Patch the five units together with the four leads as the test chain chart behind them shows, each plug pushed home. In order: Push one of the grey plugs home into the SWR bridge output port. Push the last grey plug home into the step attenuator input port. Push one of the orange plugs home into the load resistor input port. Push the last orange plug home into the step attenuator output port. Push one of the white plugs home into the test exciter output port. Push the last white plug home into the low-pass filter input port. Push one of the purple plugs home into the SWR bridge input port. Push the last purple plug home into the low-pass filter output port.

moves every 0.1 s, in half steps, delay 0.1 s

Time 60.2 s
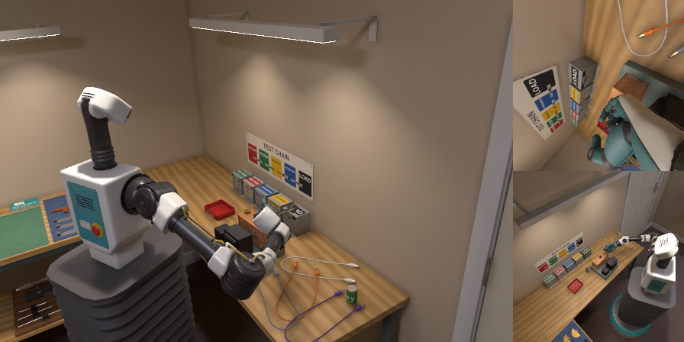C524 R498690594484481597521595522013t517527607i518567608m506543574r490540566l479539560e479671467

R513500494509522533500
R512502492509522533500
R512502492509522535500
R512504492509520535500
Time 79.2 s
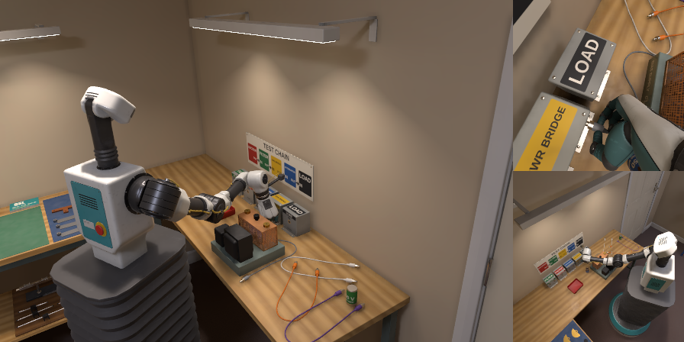C524 R504737649500579561536557426002t517534606i518557608m506545562r490543555l478542551e446680575

R518488512499508502500t504519489i505481486
R520486513498506501500t505521488i505479484
R518486512500502500500t505523486i505477483
R515486508503498497500
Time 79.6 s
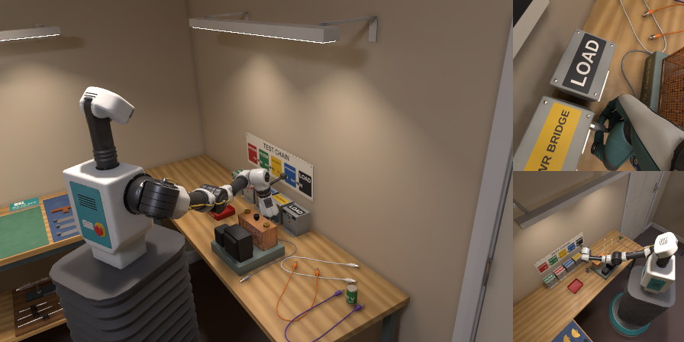C524 R505737650500581559530556423001t515535605i518558607m506545563r490543555l478542551e449673578

R513486509
Rt506522486
hold
hold
R504492505504490493500
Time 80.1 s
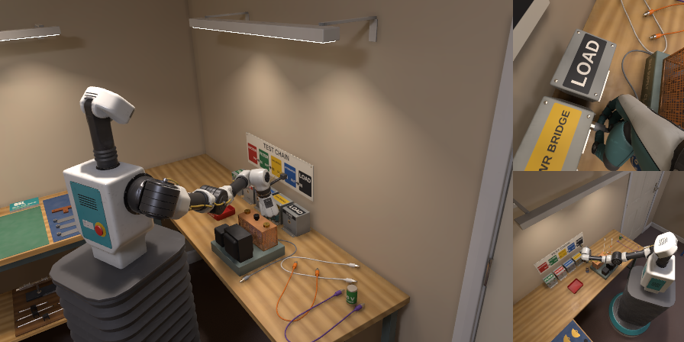C524 R505737650500580559530557423001t515536605i519558607m506545563r490543555l478542551e449673578

R496494499508484490500t505517490i504481488
R495496497506486490500t501506497i501493497
R498494501503492495500t498499500i500501500
Rt498497501i500502500
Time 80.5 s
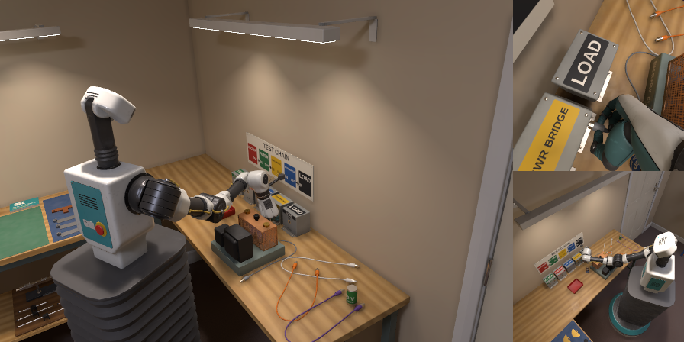C524 R505737649500579562537557427001t517535605i518558608m506545563r490543555l478542551e446680575

Rt499495501i500503499
Rt501493500i499505499m500499505r500498504l501498504
Rt502495500i499505499m500498507l500499503
Rt502498500m500498508r500498507l501498506
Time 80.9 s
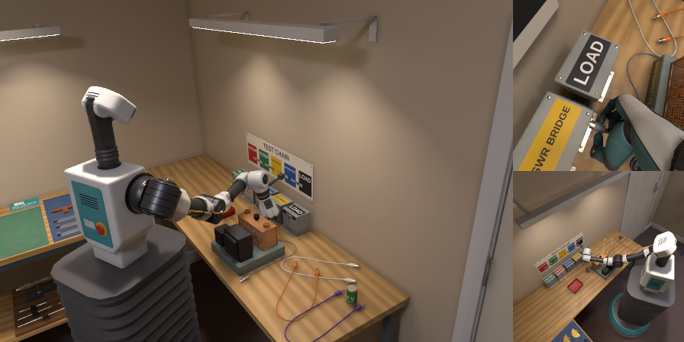C524 R505737650500578562539557428007t514531606i518562608m506545563r490543555l478542551e446681574

R495496497i500501500m500500506
R488498493500498500500t501501501i500499501m500500504r500500502l500500502
R481498491m500501503r500500502l500500502
R478498487501496498500i500499500r500500502
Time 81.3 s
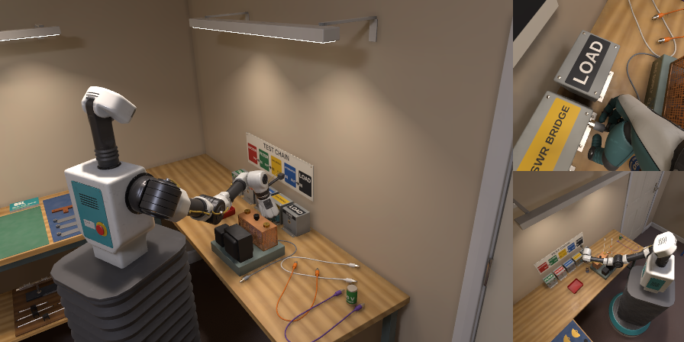C524 R504736649499578562540557428011t517528606i517566608m506543572r490541563l478539557e445682574

R478496489
R485498492r500500502l501500501
Rl501500501
Rr500499501
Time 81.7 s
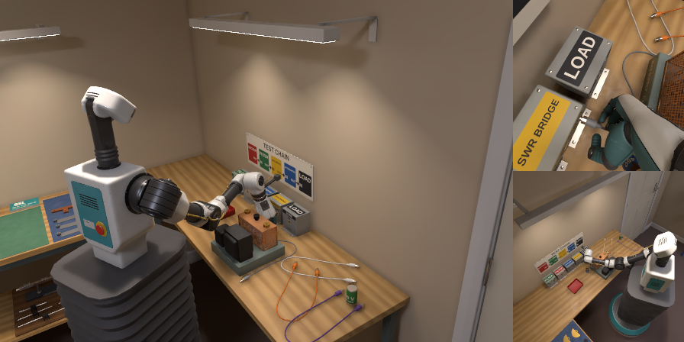C524 R501737648499578563541557429011t517529607i517565608m506544574r490541565l478539558e441686572

R498496499
hold
hold
R499494498
R503492497t500505500i500495500
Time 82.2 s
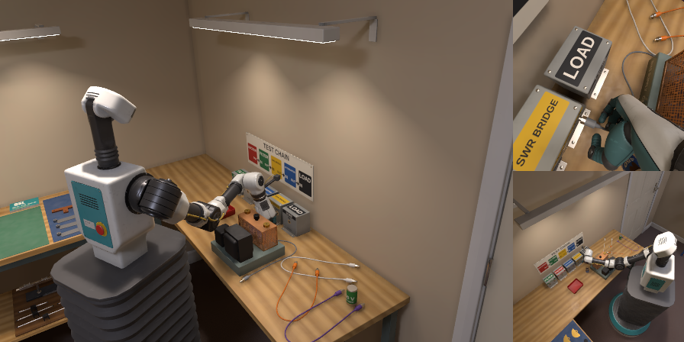C524 R501737647499578563541557429011t517529607i517565608m506544574r490540566l479539559e441686571

hold
Ri500495500
Ri501495500
Ri500495500
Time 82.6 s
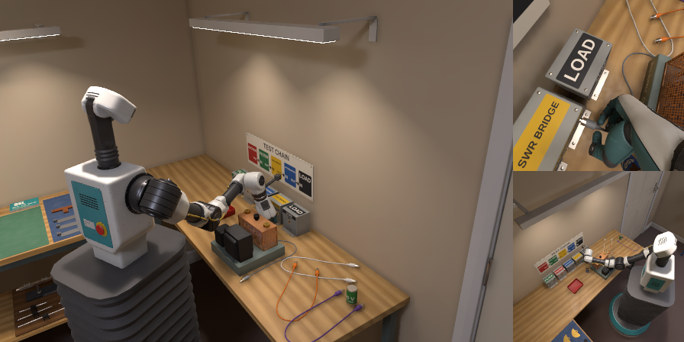C524 R502736647499578563541557429004t517533607i518561608m506544574r490540566l479539559e442686571

Rt501501500i501495500
Rt501503500i501495500
Rt500503500i500500499
Rt500504499i500501499
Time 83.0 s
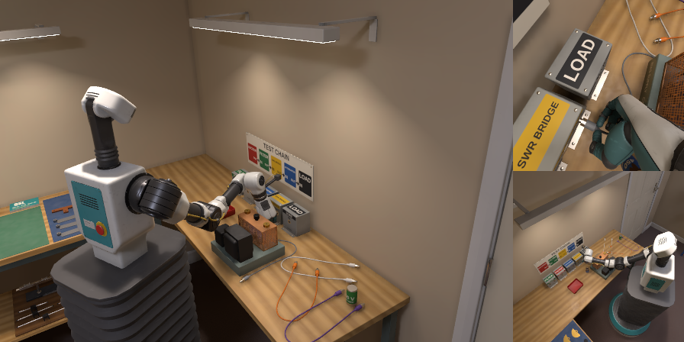C524 R502736647499578563541557429000t518535607i519556609m506544574r490540566l479539559e442686571

Rt500503497i501494497m500500499r500500499
Rt501507495i502489495m500500497r500500497l500500498
Rt501506496i502490496
Rt501504497i501494497m500500497r500500497l501500497
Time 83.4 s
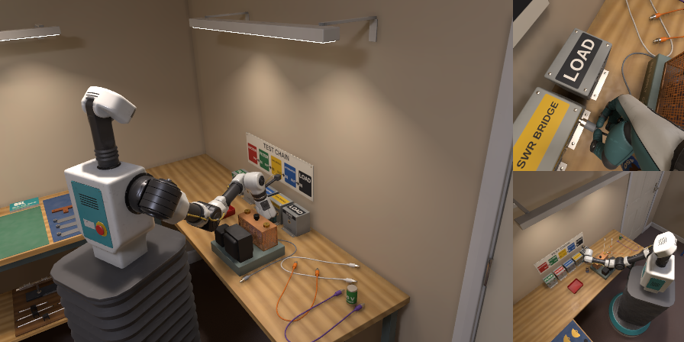C524 R501736647499578562541557429000t518537605i520553607m506544572r490540564l479539558e442686571

Rt500502499i500497499m500500497r500500497
Rt500503499m500500497l501501498
Rt500504499i500496499m500500497r500500497l500500498
Rt501505498i501495498m500500497r500501498l500500498
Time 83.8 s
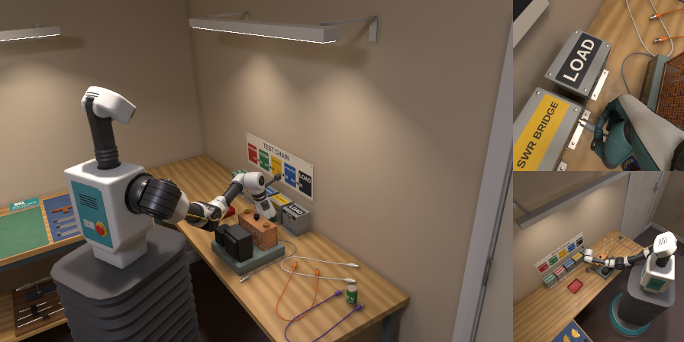C524 R501736647499578563541557429000t518539605i520550606m506544569r490540561l479540555e442686571

Rt501506497i501494497l500501498
Rt501507497i501493497
Rt501508496i501493496r500501499
Rt501506497i501495497r500501500
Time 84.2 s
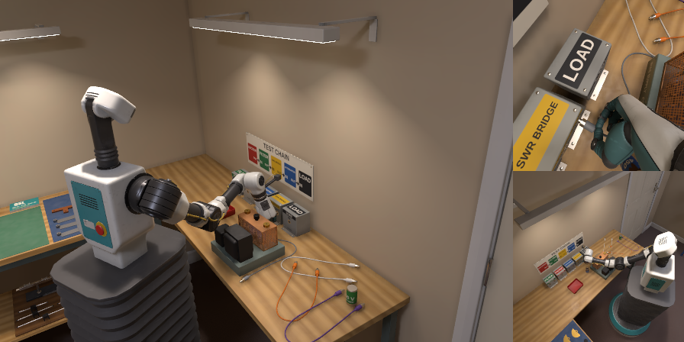C524 R501736647499578562541557429000t518539605i520550606m506544566r490541559l479541553e442686571

Rt500499499i499502499m500500503r500500502l501499502
Rt500491502i498512501m500500506r500499504l500499503
Rt499488502i496516502m500499507l500499503
Ri497516502m500500505
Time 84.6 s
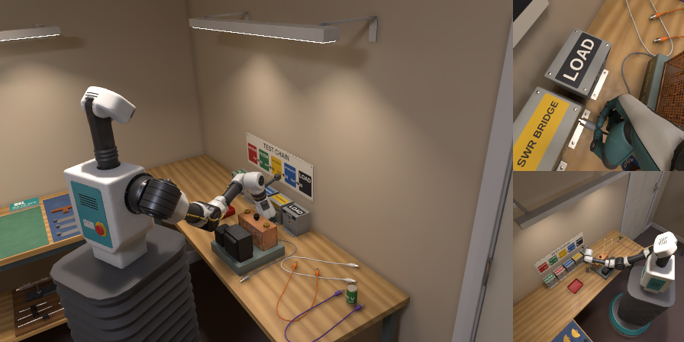C524 R501736647499578563541557429000t518537605i520553606m506544569r490541561l479540555e442686571

Rt500495500i497511501r500500502l500500502
Ri499503500r500500502
Ri500499500r500500502l500500502
Ri500497500r500500502
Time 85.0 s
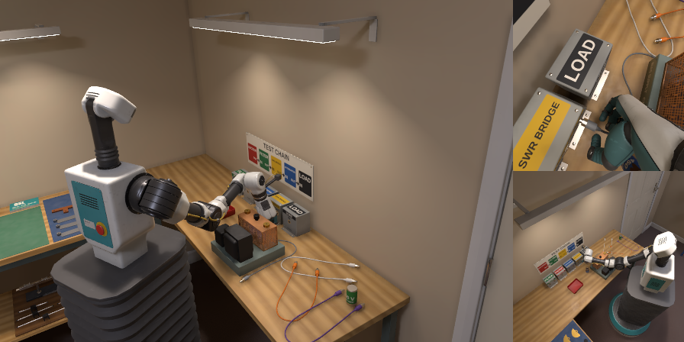C524 R502736647499578563541557429013t517528606i517569608m506544574r490540564l478540558e442686571

hold
Ri500499500l501500501
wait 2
R504500507
R510502514
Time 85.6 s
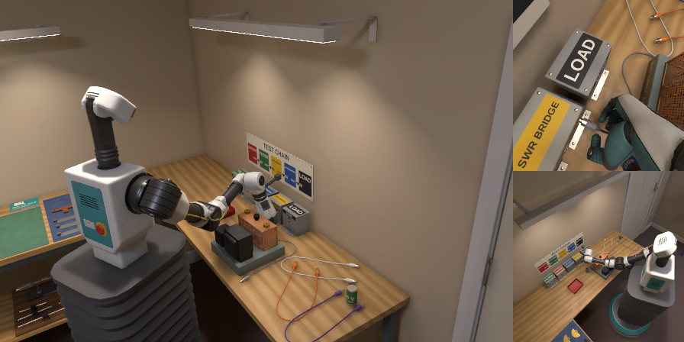C524 R502736647499578563541557429012t518528606i517567608m506544574r490540566l479540559e442686571

R509502512
hold
hold
hold
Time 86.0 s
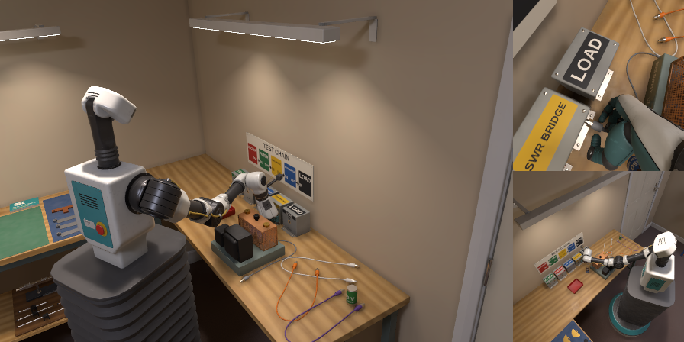C524 R503737649499578563541557429012t518528606i517567608m506544574r490540566l479540559e444683573

Rt500505500i501495500
hold
Ri501495500
Ri500495500
Rt500501500i499500500
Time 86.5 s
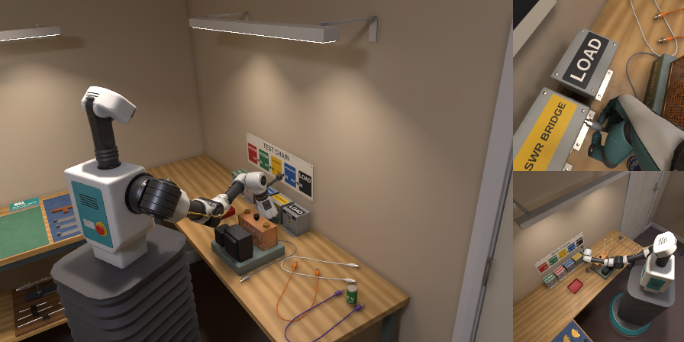C524 R503737649499578563541557429006t518532606i518562608m506544574r490540566l479540559e444683573

Rt500502500i500501500
Rt500503500
Rt500503500
Rt500503500
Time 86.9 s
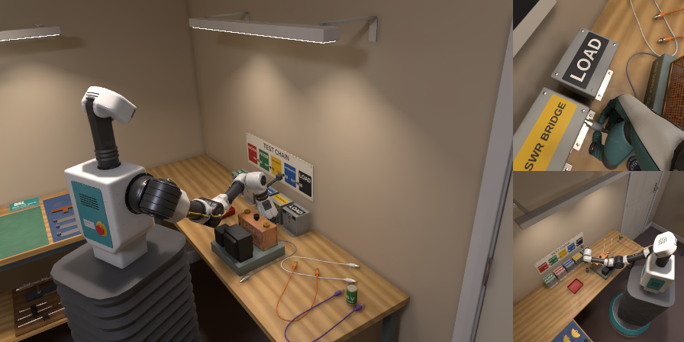C524 R503737649499578563541557429004t518534606i518562608m506544574r490540566l479540559e444683573

Rt501507495i502490495m500500499r500500499l500500499
Rt502516490i503481489m500500497r500500497l500500497
Rt503522484i505476483
Ri504478484m500500497r500500497
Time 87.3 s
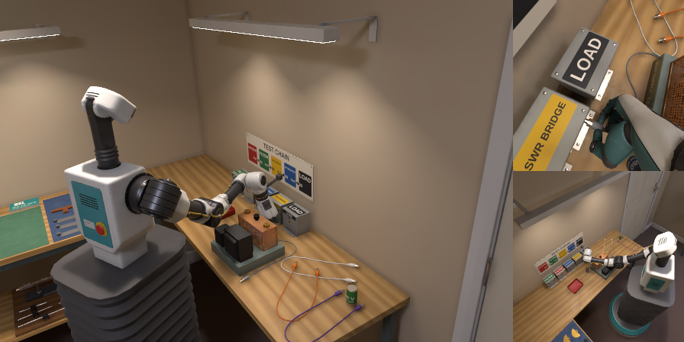C524 R503737649499578563541557429001t518536606i519561607m506544573r490540565l479540559e444683573

Rt503523485m500500497r500500497l501500498
Ri505478485m500500497l501501498
Rm500500497r500500497l500501498
Rm500500497r500500497l500500498
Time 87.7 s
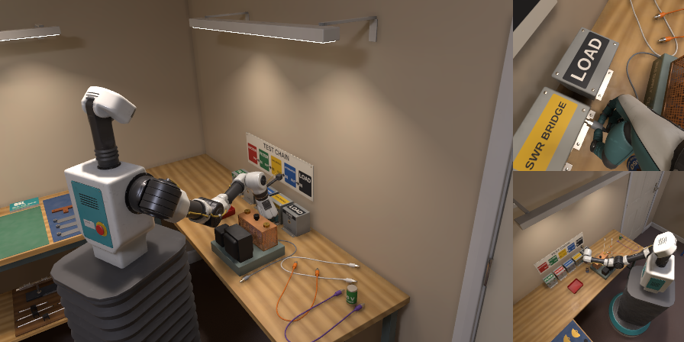C524 R503737649499578563542557429000t518537605i518560607m506544569r490540561l479540555e444683573

hold
Ri505477484m500500497r500501498l500501498
R497498497
hold
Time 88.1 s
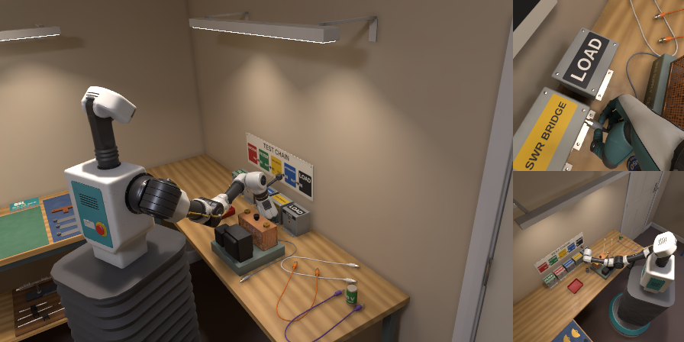C524 R503737649499578563542557429000t517537605i518560607m506544566r491540558l479540553e444683573

Rt504522484m500501498r499501499l500501499
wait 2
R495496497r500501499
R496494499
R501492504499504502500
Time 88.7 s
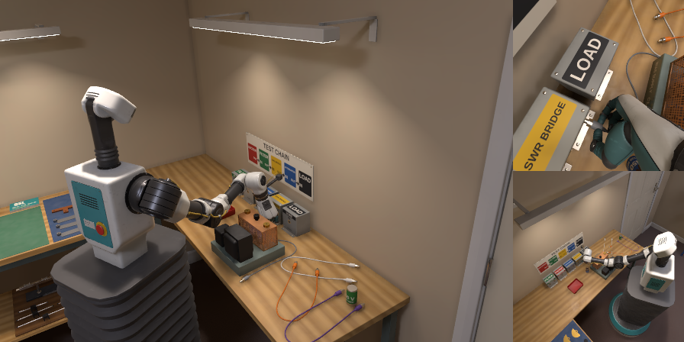C524 R503737649499578563542557429000t518537606i519560608m506545563r490542556l478542551e444684573

R508488506497508505500
R513486509497510505500
R517486510497510505500
R522486511499508502500
